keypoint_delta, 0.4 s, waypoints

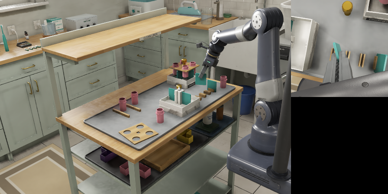R 261 625 1572, -40 91 13, 30 -1 95, 3. Base. Camera 761, -2 42 91, 100 5 0

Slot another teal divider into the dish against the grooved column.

R456468485509500455488500447 B500500500
